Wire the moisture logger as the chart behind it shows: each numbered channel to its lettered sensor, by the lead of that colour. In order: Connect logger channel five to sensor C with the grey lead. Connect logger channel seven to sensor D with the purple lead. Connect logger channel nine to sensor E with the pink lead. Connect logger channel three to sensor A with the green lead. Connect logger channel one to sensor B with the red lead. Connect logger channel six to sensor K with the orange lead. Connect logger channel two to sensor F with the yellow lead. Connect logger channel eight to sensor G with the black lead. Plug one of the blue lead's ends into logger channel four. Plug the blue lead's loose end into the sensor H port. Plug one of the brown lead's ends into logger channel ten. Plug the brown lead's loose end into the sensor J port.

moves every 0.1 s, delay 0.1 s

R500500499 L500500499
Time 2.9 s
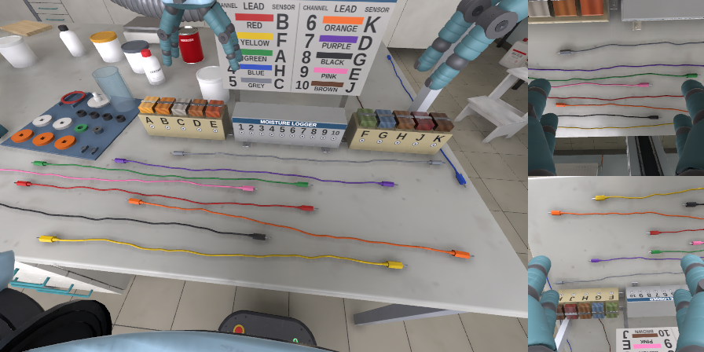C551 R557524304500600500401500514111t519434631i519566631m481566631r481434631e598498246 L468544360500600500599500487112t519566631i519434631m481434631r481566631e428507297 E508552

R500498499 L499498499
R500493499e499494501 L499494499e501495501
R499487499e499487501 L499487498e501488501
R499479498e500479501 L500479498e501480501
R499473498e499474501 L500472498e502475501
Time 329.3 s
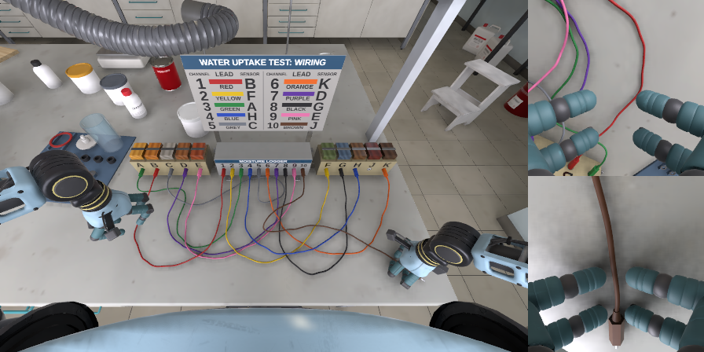C555 R596663283500600500566500575012t519486608i519514608m481515608r481486608e626554239 L414628301500600500418500443028t519522609i519478609m481478609r481522609e371549242 E500556

hold
R501503500t500503502i500497502m500497502
Rt500504501i500496501m500496501r500504501
Rt500504501i500496501m500496501r500504501
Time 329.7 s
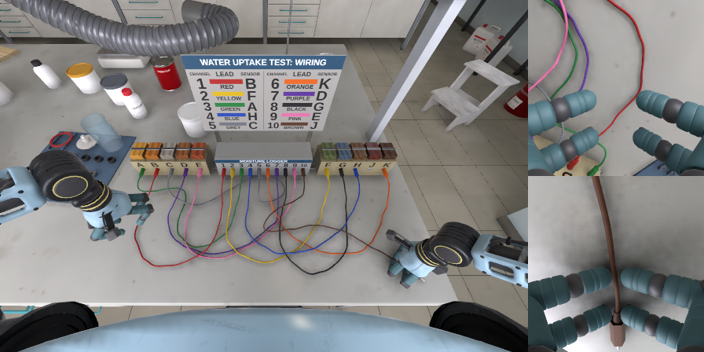C555 R596663283500600500566500575005t519490608i519511608m481511608r481489608e626554239 L414628301500600500418500443028t519522609i519478609m481478609r481522609e371549243 E500556

Rt500504501i500496501m500496501
Rt500504501i500496501m500502501r500498501
Rt500502501i500498501
Rt500501499i500497499m500497499r500503499
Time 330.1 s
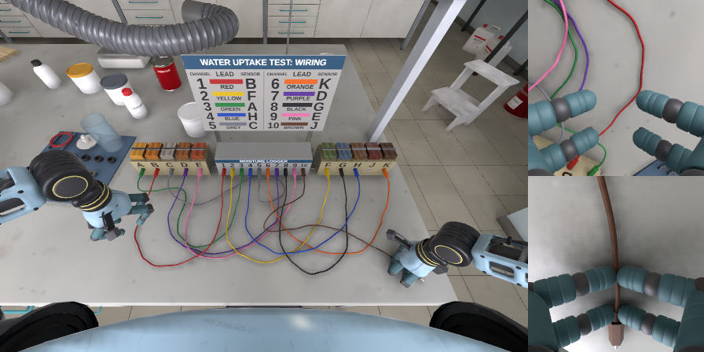C555 R596663284500600500566500575000t519493609i519509609m481510609r481490609e626554239 L414628301500600500418500443028t519522609i519478609m481478609r481522609e371549243 E500556

Rt500503497i500494496m500493496r500507496
Rt500505497i500492495m500491495r500509495
Rt500505497
hold
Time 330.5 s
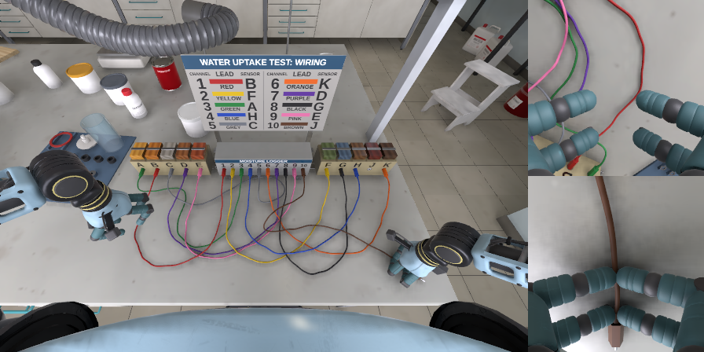C555 R596663283500600500566500575000t519493608i519508608m481508608r481492608e626554239 L414628301500600500418500443028t519522609i519478609m481478609r481522609e371549242 E500556

R501502499
R501500499
R501498499
R501493500
R500485501e501494492
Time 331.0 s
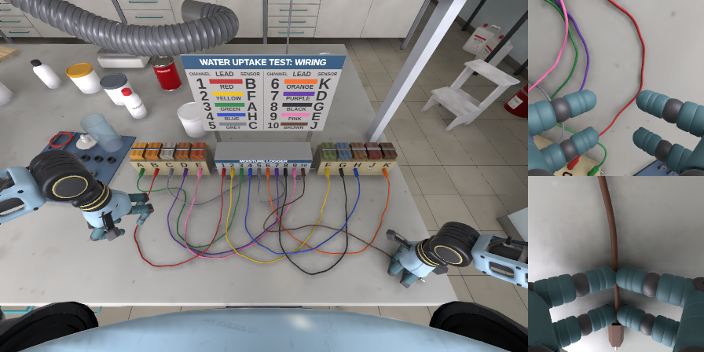C555 R595663283500600500566500575000t519493608i519507608m481508608r481492608e626554238 L414628301500600500418500443028t519522609i519478609m481478609r481522609e371549242 E500556

R498476504t500503498i500496497m500495497r500505497e501492489
R495469508t500502499i500498498m500497498r500503498
R493468511i500497498
R493471512m500496497r500504497
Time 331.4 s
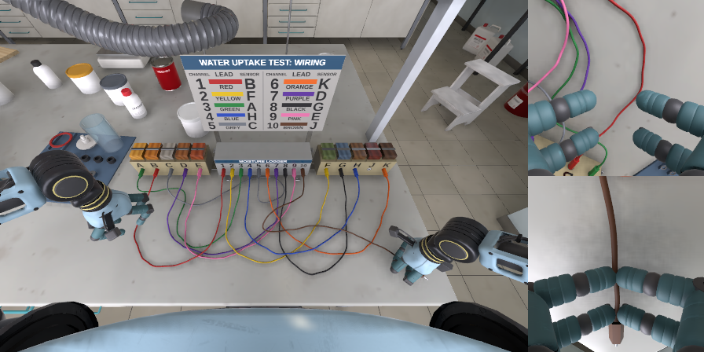C555 R595657285500600500566500575000t519493608i519508608m481509609r481492608e626552235 L413628301500600500418500443028t519522609i519478609m481478609r481522609e370549242 E500556

R495479509t500503498i500495497m500494497r500505497
R497488505t500504497i500494496m500494496r500506496
Rt500503498i500495497r500505497
Rt500502499i500497498m500497498r500503498
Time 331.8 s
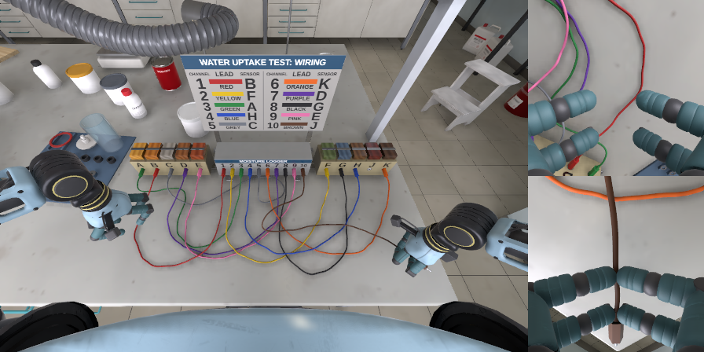C556 R593649288500600500566500575000t519493609i519508608m481508609r481491609e626551234 L414628301500600500418500443028t519522609i519478609m481478609r481522609e370549242 E500556

hold
hold
R499497501500496499500
R498493503500492499500
R497489506500487499500
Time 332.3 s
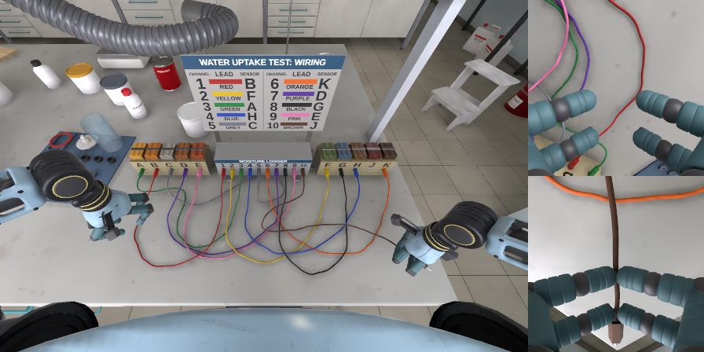C555 R593649288500600500566500575000t519493609i519508609m481509609r481491609e626551234 L414628301500600500418500443028t519522609i519478609m481478609r481522609e370549242 E500556

R497486508499483499500
R497484509499481498500
R497483509499479498500
R497483509499479498500
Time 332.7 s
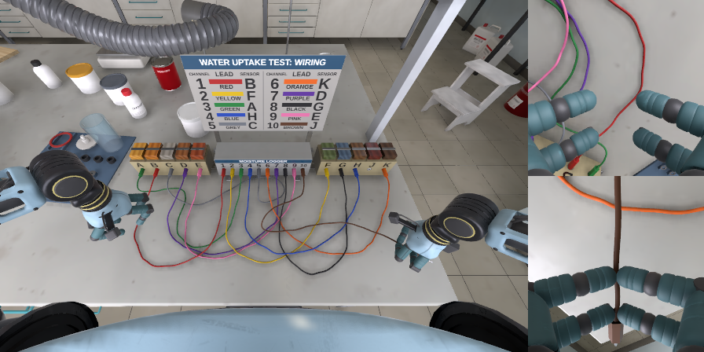C556 R592644291502600499550500587000t519493609i519508609m481509609r481491609e626551235 L414628301500600500418500443028t519522609i519478609m481478609r481522609e370549242 E500556

R497483510499478498500
R497483510499479498500i500496497m500496497r500504497
R497483509500479498500t500503498i500495497m500495497r500505497
R497483509500479498500i500496497m500496497
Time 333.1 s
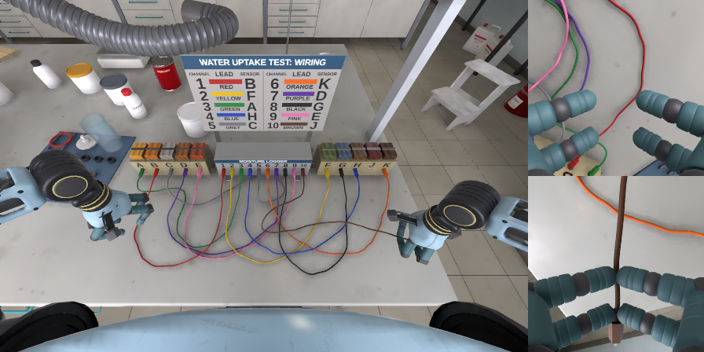C556 R591640294504600499531500595000t519493609i519508609m481509609r481491609e626551236 L414628301500600500418500443028t519522609i519478609m481478609r481522609e370549242 E500556

R497483509500478499500t500502499i500497498m500497498r500504498
R498484510500478498500i500496498m500496498
R498486510500478498500t500503498i500495497m500495497r500505497
R498489511500479498500m500494496r500506496
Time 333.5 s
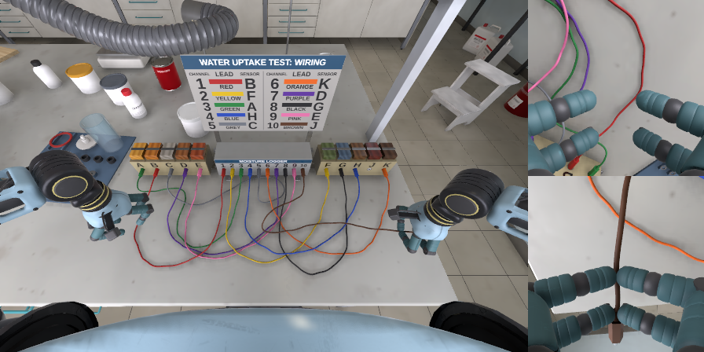C556 R590634297506600500507499600000t519493609i519508609m481509609r481491609e626551237 L414628301500600500418500443028t519522609i519478609m481478609r481522609e370549242 E500556

R498492512500479498500m500495497r500505497
R499495512500479498500t500502499i500497498m500496498r500504498
R499497513500479498500
R499499513500479499500
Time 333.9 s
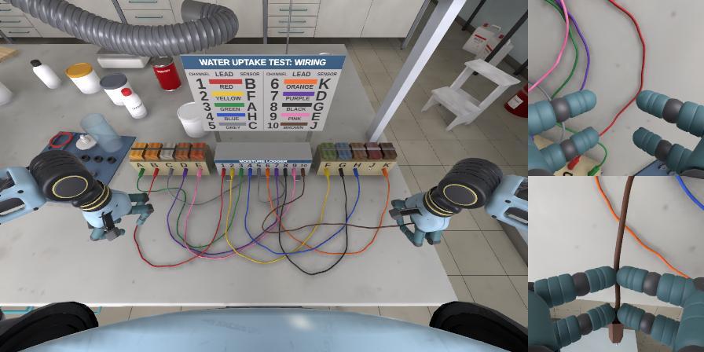C556 R590631302508600502480500598000t519493609i519508609m481509609r481491609e626551241 L414628301500600500418500443028t519522609i519478609m481478609r481522609e370549242 E500556

R500500514500479499500m500496497
R500500514501478500500i500496498
R500500514501478500500
R500500514501478500500t500503498i500496497m500495497r500505497
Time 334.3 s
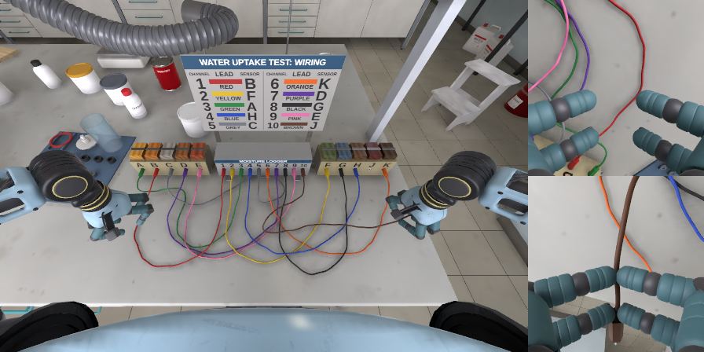C556 R590631306508600503461500592000t519493609i519508609m481509609r481491609e626552244 L414628301500600500418500443028t519522609i519478609m481478609r481522609e370549242 E500556

R500501514500479500500i500495496m500494496r500506496
R500501514500479500500t500504497i500494496
R500500514500479500500t500505497i500493495m500493495r500507495
R500500515501478499500
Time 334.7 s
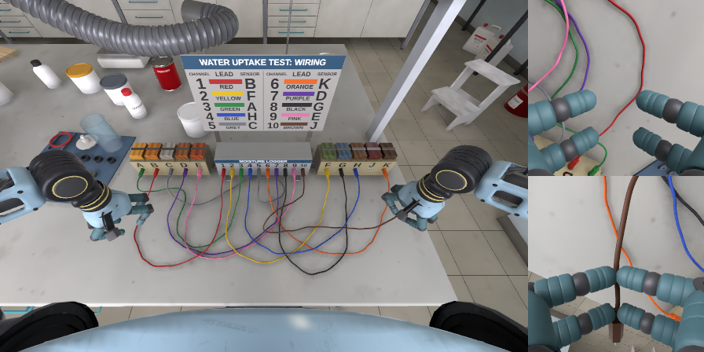C556 R590632311507600505440500580000t519493609i519508609m481509609r481492609e625552247 L414628301500600500418500443028t519522609i519478609m481478609r481522609e370549242 E500556

R500500515501478499500t500505496m500492494r500508494
R501501515501478500500t500504497i500494496m500494496r500506496
R501500515500479500500t500503498i500496497m500496497r500504497
R501500515500479500500
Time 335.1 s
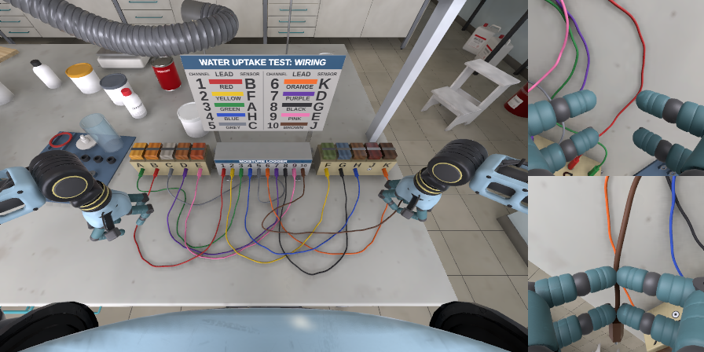C556 R590632316506600507422500563000t519494609i519508609m481508609r481492609e625553250 L414628301500600500418500443028t519522609i519478609m481478609r481522609e370549242 E500556

R501500515500479500500
R501500515500479500500
R501500516501478500500
R501500516501478499500
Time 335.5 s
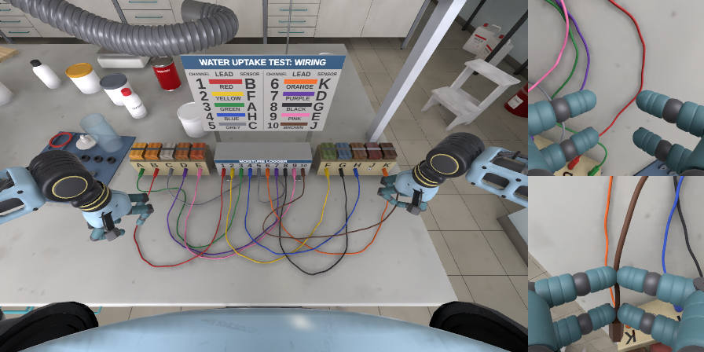C556 R590632322503600508408500540000t519494609i519508609m481509609r481492609e624554254 L414628301500600500418500443028t519522609i519478609m481478609r481522609e370549242 E500556

R502501516501479499500e498498513
R501501516500479499500
R502502516500480500500i500495497m500495497r500505497
R502511518500482500500m500494496r500506496
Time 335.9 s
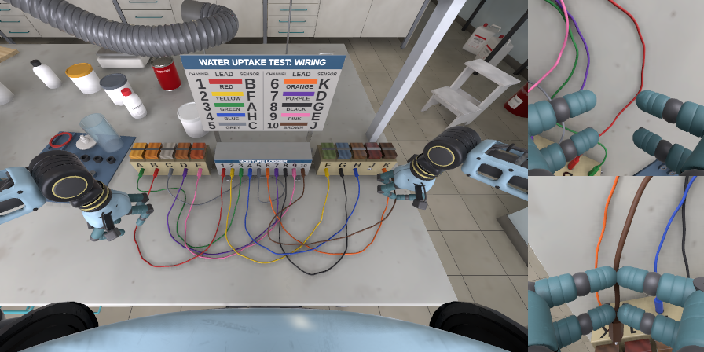C556 R590632327502600509402500520000t519494609i519508609m481509609r481492609e623554257 L414628301500600500418500443028t519522609i519478609m481478609r481522609e370549242 E500556

R502521519501485500500t500504497i500494496
R501530518501490500500i500493496m500493495r500507495
R500535517t500503498i500496497m500496497r500504497
R500537514
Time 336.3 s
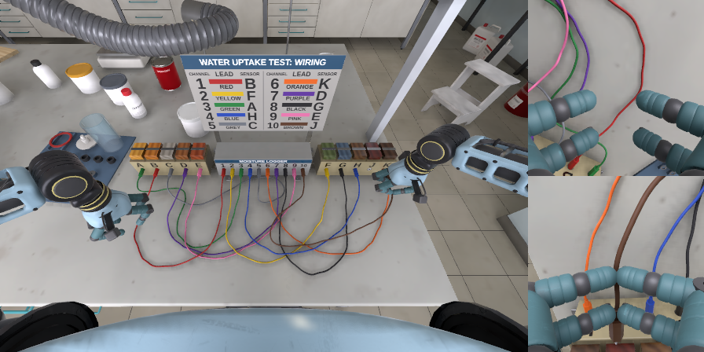C556 R591638333500600509400500502000t519494609i519508609m481509609r481492609e621555263 L414628301500600500418500443028t519522609i519478609m481478609r481522609e370549242 E500556

R500537513
R500534511
R500529509i500495497m500495497r500505497
R500519505m500494496
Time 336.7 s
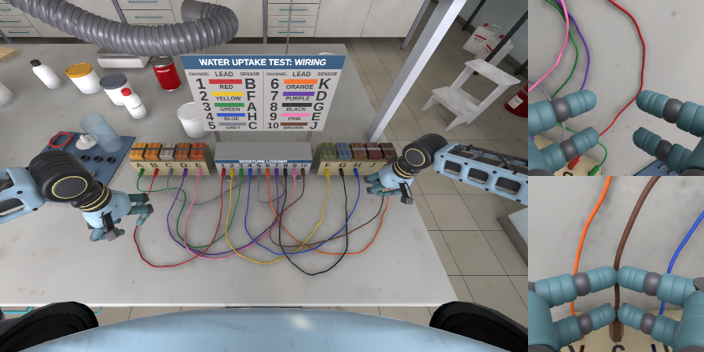C556 R591650338500600509400500501000t519494609i519508609m481509609r481492609e618559270 L414628301500600500418500443028t519522609i519478609m481478609r481522609e370549242 E500556

hold
R500503500m500495497r500504497
hold
hold
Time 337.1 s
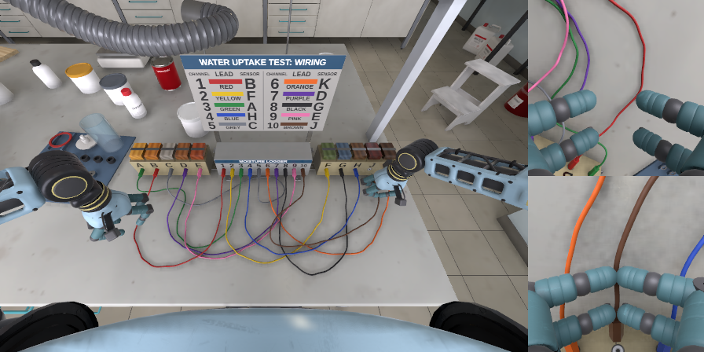C556 R591655339500600509400500501000t519494609i519508609m481509609r481492609e616561272 L414628301500600500418500443028t519522609i519478609m481478609r481522609e370549242 E500556

Ri500496498
R500500501
R500500503500499500500
R499500505499499500500
R499500506
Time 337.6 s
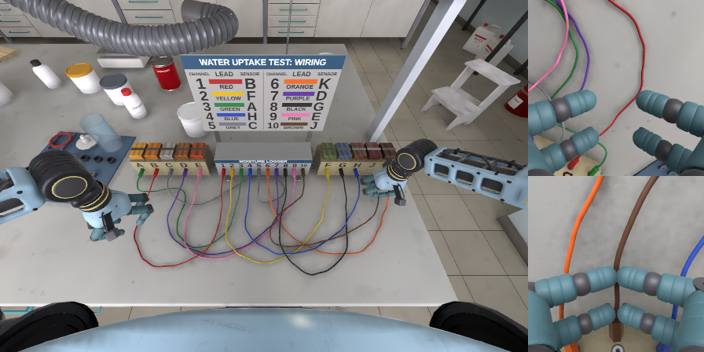C556 R591655340500600510400500501000t519494609i519508609m481509609r481492609e616562273 L414628301500600500418500443028t519522609i519478609m481478609r481522609e370549242 E500556

R499500506
R500500506500499500500
R500500506
R500500507
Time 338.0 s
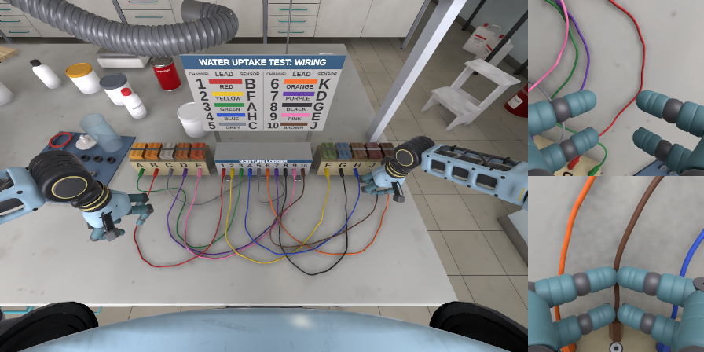C556 R591655342500600509400500500000t519494609i519508609m481509609r481492609e615562275 L414628301500600500418500443028t519522609i519478609m481478609r481522609e370549242 E500556

R500499507
R500499506i500495497r500505497
R500499506m500494496r500505496
R500499506t500504497i500494496r500506496
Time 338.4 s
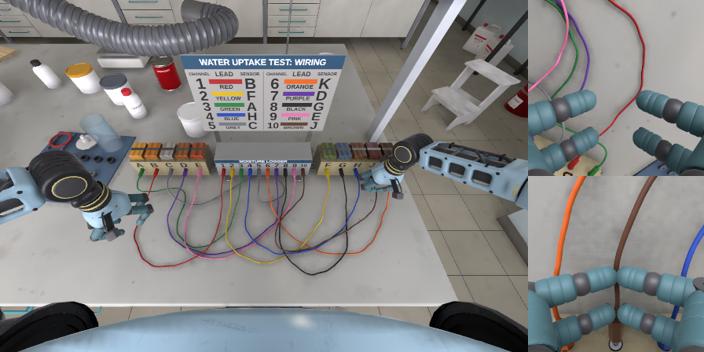C556 R591655344500600508400500499000t519494609i519508609m481509609r481492609e613563276 L414628301500600500418500443028t519522609i519478609m481478609r481522609e370549242 E500556

R500499507m500493495r500507495
R500499508t500503498i500496497m500496497r500504497
R500500509
R500499509
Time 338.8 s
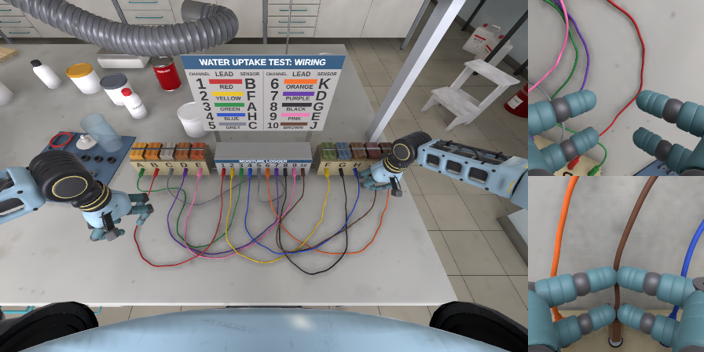C555 R591655346500600508400500499000t519494609i519508609m481508609r481492609e612563278 L414628301500600500418500443028t519522609i519478609m481478609r481522609e370549242 E500556

R500499510
R500499511
R500499511
hold
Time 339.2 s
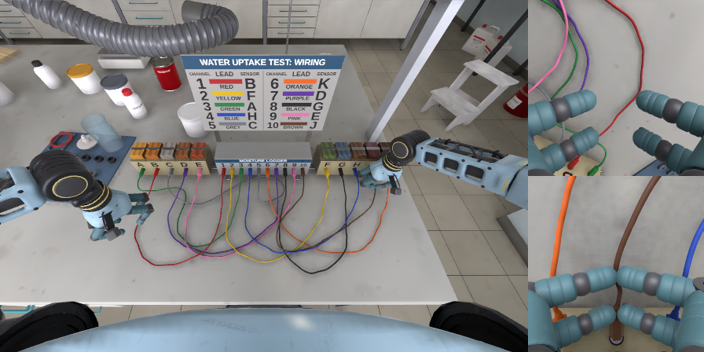C555 R591655348500600509400500499000t519494609i519508609m481509609r481492609e611564280 L414628302500600500418500443028t519522609i519478609m481478609r481522609e370549244 E500556

hold
hold
hold
R499500503499500500500
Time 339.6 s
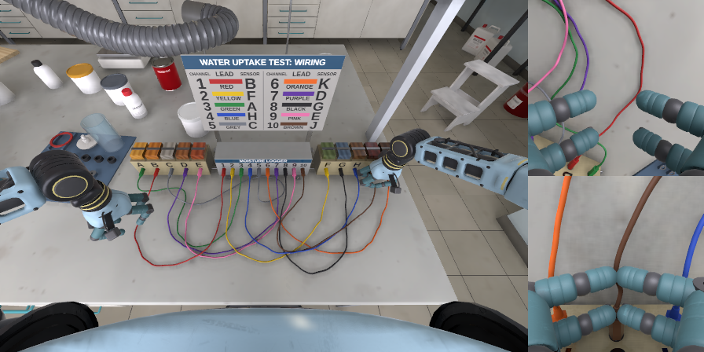C555 R591655349500600509400500499000t519494609i519508609m481509609r481492608e611564281 L414628301500600500418500443028t519522609i519478609m481478609r481522609e371549243 E500556

R499500500t500502498
R500500499498500500500t500500499i500499498m500498498r500501499
Rt500495500i500504500m500503500r500497500
Rt500492501i500507501m500506501r500493501
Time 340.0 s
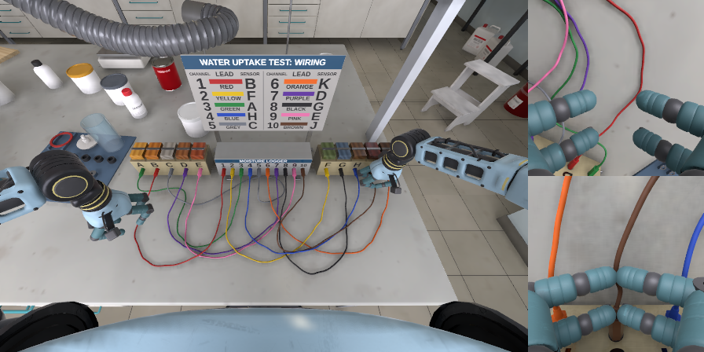C555 R591655348500600508400500499000t519493609i519508609m481508609r481492608e611564280 L414628301500600500418500443028t519522609i519478609m481478609r481522609e370549243 E500556

Rt500492501i500507501m500507501r500493501
Rr500493501
Rt500498500i500502500
R500499498m500501500r500499501
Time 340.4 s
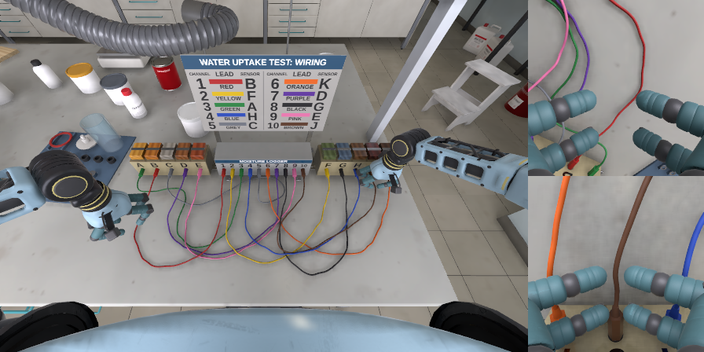C556 R591655348500600507400500499013t519485609i519514609m481515609r481485609e611564279 L414628301500600500418500443028t519522609i519478609m481478609r481522609e370549242 E500556

R500498498r500501500
R500492496
R500485493499500500500e505490496
R500477485
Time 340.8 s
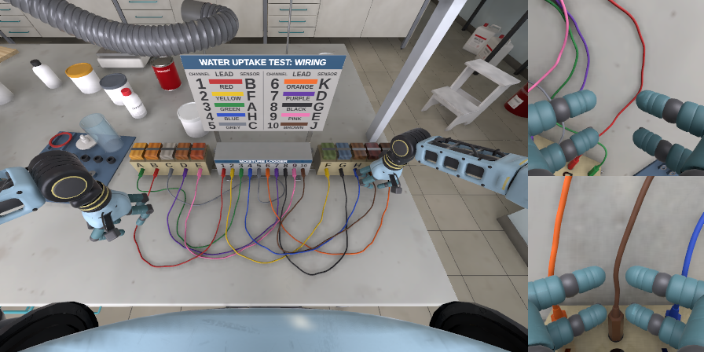C556 R591654348500600507400500499014t519485609i519515609m481516610r481484609e612563279 L414628301500600500418500443028t519522609i519478609m481478609r481522609e370549242 E500556

R500473476498501500500
R502471464498503500500
R505472455498507500500t500494500i500506500m500505500r500494500
R508476448498511500500t500493500i500508500m500507500r500493500
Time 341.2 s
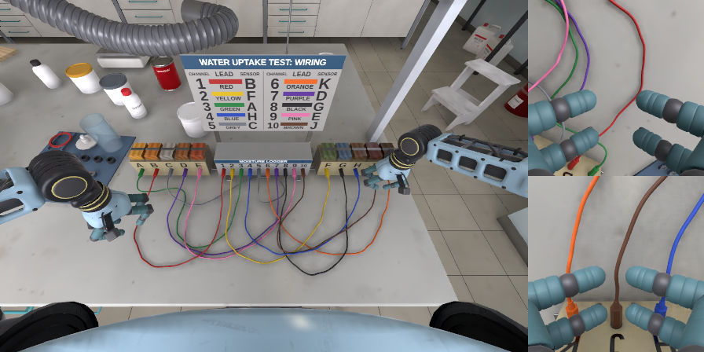C556 R591645340500600506400500501014t519485609i519515609m481516610r481485609e618558270 L414628301500600500418500443028t519522609i519478609m481478609r481522609e370549241 E500556

R510480444498515501500
R512483441498517501500
R513485440497518501500
R514486439497519500500
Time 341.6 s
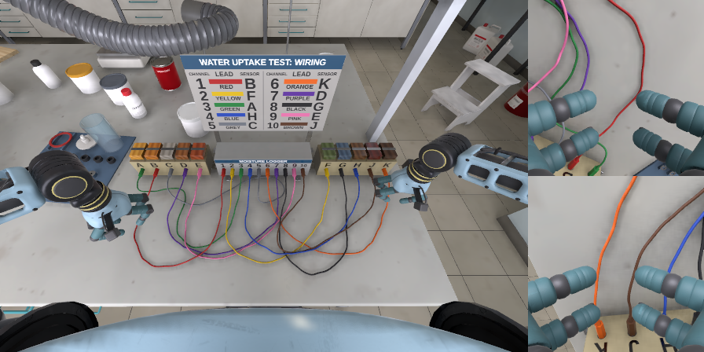C556 R594639322501600505401500517028t519478609i519522609m481522610r481478609e624554253 L414628301500600500418500443028t519522609i519478609m481478609r481522609e370549242 E500556

R513486439497519501500
R513486439497520501500
R514487440497520501500e498490440
R513487443497519501500e494491441
